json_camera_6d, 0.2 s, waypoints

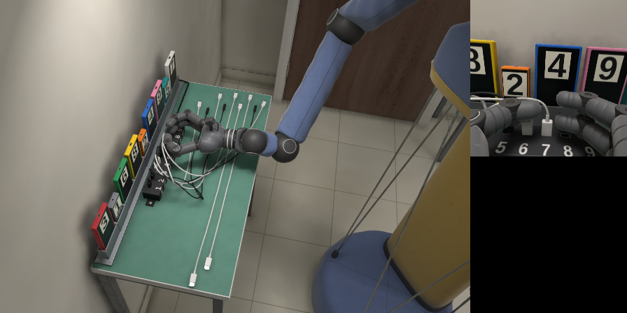R -204 -73 1318, -98 -12 15, 19 -77 61, 17, tips 0 -21 158, 15 19 160, -15 19 160. Base. Camera 1889, 4 -61 -79
{"arm": {"position": [-0.204, -0.073, 1.318], "rotation": [-0.046, -0.623, -0.781, 0.189, -0.773, 0.606], "gripper": 0.017, "thumb": [0.000, -0.021, 0.158], "index": [0.015, 0.019, 0.160], "middle": [-0.015, 0.019, 0.160]}, "base": [0.000, 0.000, 0.000]}

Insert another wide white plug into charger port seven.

{"arm": {"position": [-0.203, -0.073, 1.317], "rotation": [-0.044, -0.623, -0.781, 0.190, -0.773, 0.606], "gripper": 0.018, "thumb": [0.000, -0.022, 0.158], "index": [0.015, 0.019, 0.160], "middle": [-0.015, 0.020, 0.160]}, "base": [0.000, 0.000, 0.000]}
